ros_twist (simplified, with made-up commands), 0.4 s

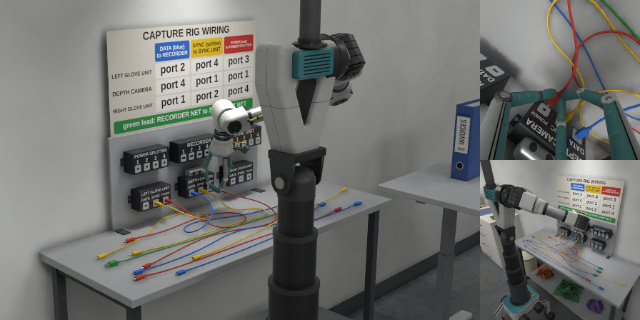R 567 -258 83, 23 -11 -97, -14 98 -14, 4, tips 0 -13 198, 5 4 196, -4 5 197. Base. Camera -1193 1428 843, 68 -69 -26, -71 -70 1

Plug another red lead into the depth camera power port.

twist: {linear: {x: 0.015, y: -0.001, z: -0.001}, angular: {x: 0.00, y: 0.00, z: 0.00}}
gripper: {position: 0.014}
thumb: {thumb_x: 0.000, thumb_y: 0.000, thumb_z: 0.000}
index: {index_x: 0.000, index_y: 0.000, index_z: 0.000}
middle: {middle_x: 0.000, middle_y: 0.000, middle_z: 0.000}
cmd_vel: {linear: {x: 0.000, y: 0.000}, angular: {z: 0.000}}
